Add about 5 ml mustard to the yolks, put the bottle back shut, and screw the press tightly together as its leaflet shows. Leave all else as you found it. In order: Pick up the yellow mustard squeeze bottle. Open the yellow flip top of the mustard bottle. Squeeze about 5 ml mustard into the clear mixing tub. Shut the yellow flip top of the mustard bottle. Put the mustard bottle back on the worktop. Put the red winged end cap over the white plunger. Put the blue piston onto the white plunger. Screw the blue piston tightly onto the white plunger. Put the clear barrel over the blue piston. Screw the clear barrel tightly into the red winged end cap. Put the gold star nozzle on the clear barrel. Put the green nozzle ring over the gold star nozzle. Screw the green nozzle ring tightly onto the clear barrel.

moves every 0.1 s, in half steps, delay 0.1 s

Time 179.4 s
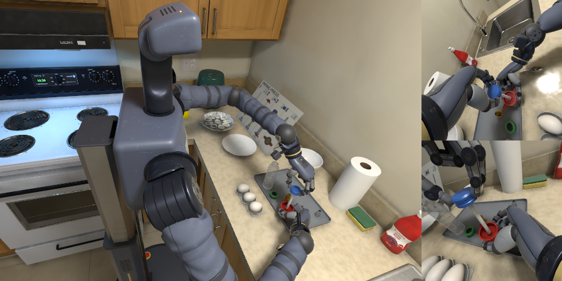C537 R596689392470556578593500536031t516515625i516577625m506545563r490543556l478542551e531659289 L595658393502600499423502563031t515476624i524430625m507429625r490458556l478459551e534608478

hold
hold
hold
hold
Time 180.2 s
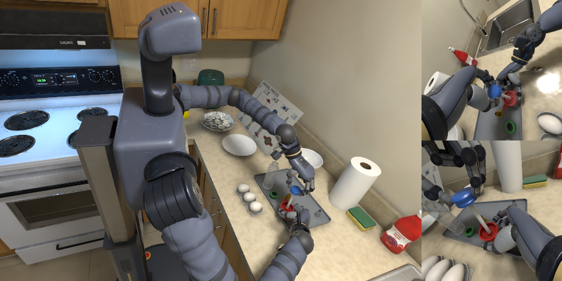C537 R596689392470556578593500536031t516515625i516577625m506545563r490543556l478542551e531659289 L595658393502600499423502563031t515476624i524430625m507429625r490458556l478459551e534608478

hold
hold
hold
hold
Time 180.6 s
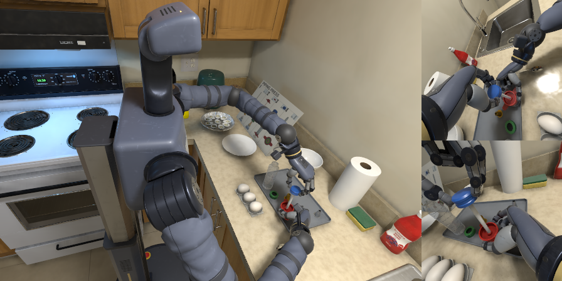C537 R596689392470556578593500536031t516515625i516577625m506545563r490543556l478542551e531659289 L595658393502600499423502563031t515476624i524430625m507429625r490458556l478459551e534608478

hold
hold
hold
hold
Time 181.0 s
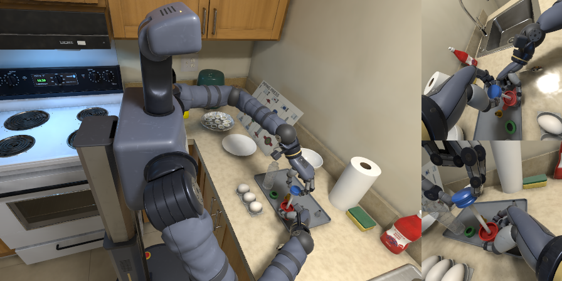C537 R596689392470556578593500536031t516515625i516577625m506545563r490543556l478542551e531659289 L594658393502600499423502563031t515476624i524430625m507429625r490458556l478459551e534608478

hold
hold
hold
hold
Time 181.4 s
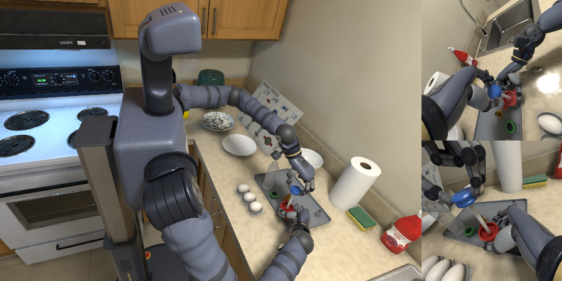C537 R596689392470556578593500536031t516515625i516577625m506545563r490543556l478542551e531659289 L594658393502600499423502563031t515476624i524430625m507429625r490458556l478459551e534608478

hold
hold
hold
L500504500500522500500t502482496m499511497r500499499l500499500
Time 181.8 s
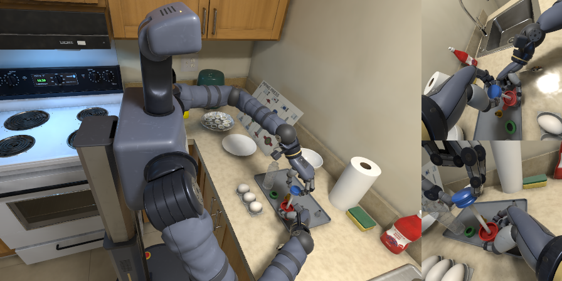C537 R596689392470556578593500536031t516515625i516577625m506545563r490543556l478542551e531659289 L594658393502600499423502563031t515476624i524430625m507429625r490458556l478459551e534608478

L500506500500546500500
L502506502500562500500
L502506502500574500500
L502506502500582502500
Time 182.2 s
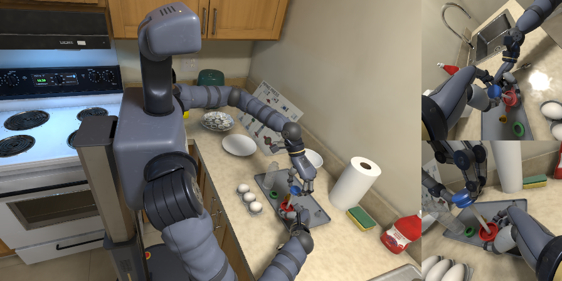C537 R596689392470556578593500536031t516515625i516577625m506545563r490543556l478542551e531659289 L595658393502600499457502590031t516476624i524430625m506429625r490457556l478458551e534610477

L502506502500586502500
L502506502498588500500
L502506502498590500500
L502506500500580500500
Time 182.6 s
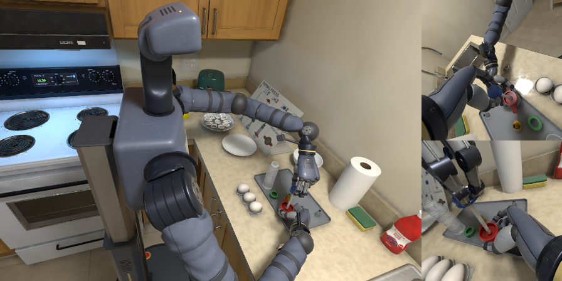C537 R596689392470556578593500536031t516515625i516577625m506545563r490543556l478542551e531659289 L595658394500600497521503598031t516476624i524430625m505429625r490457556l478458551e540613464

L502506500500564502500t500483496m500508498e527484427
L502504500500542502500t500492498i500504499m500504499
L502504500500520500500t500501500i500499500m500499500
L500502500t500502500i500498500m500498500
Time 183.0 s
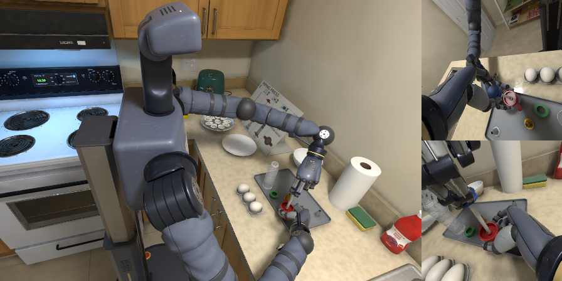C537 R596689392470556578593500536031t516515625i516577625m506545563r490543556l478542551e531658289 L595658393499600497551503586033t517477624i524430625m506429625r490457556l478458551e544611453

L500500502500498500500t500503500i500497500m500497500
L500500500502480500500t500503500i500496500m500496500
L500502500502456500500t499508500i500493500m500493500r500501502l500501501
L500502500502430500500t499506500r500502506l501502505
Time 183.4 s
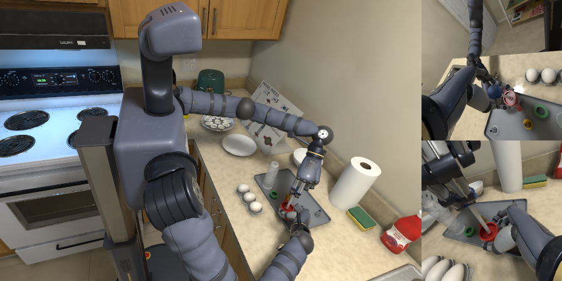C537 R596689392470556578593500536031t517515625i516577625m506545563r490543556l478542551e531658289 L595658393499600498536502593042t517481624i524425625m506424625r490457556l478458551e542612459

L500502502502408500500r500501504l500502504e465498588
L500502500500406500500t499501500m501499500r500501503l501502504
L500500498500412500500i500499500r500501505l500501504
Rt499522496 L500500498500418500500l501501504
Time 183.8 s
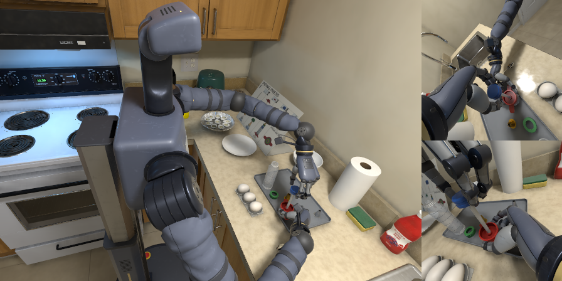C537 R596689392470556578593500536031t517515625i516577625m506545563r490543556l478542551e531658289 L595659394500600500470500595050t515486624i524421625m506421625r490459561l478461556e536610474

L498500498500422500500r500500504l500500503
L498500498500422500500r500500502e494488513
L500500500500420500500
L502500500500418500500
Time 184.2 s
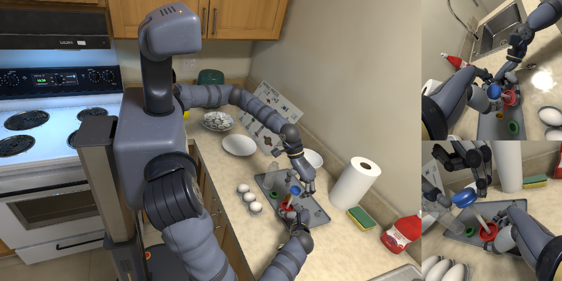C537 R596689392470556578593500536031t516515625i516577625m506545563r490543556l478542551e531659289 L595659393500600500422500562050t515486624i524421625m507421625r490460566l478461559e535607478

L502500498500414500500
L500502498500406500500
L502500498500398500500e532506434
L502500498502396502500
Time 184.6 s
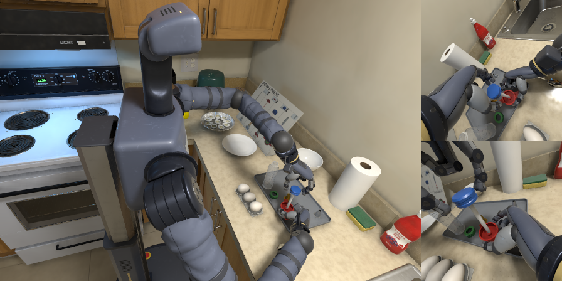C537 R596689392470556578593500536031t516515625i516577625m506545563r490543556l478542551e531658289 L595659393500600499400500497050t515486624i524421625m507421625r490460566l478461559e539608468

L502502498502400502500t500495500i500505500m500505500
L500502500502414500500t500488500i500512500m500512500e523510425
L500500500502436500500t500488500i500512500m500512500
L498502500502466502500t500495499i500502500m500502499
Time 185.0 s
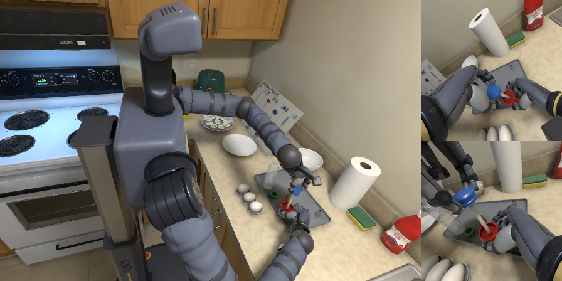C537 R596689392470555578593500536031t516515625i516577625m506545563r490543556l478542551e531658289 L595659393501600499421500438034t515478625i524430625m507428626r490460566l478461559e544610453

L498502500t501490497i499502499m499504497r500500498l501499498
L498502502502498502500t502482495i499505498m499508496r500500497
Li499508498l501499497
L500500500t501483496i499509498m500511497r500500497
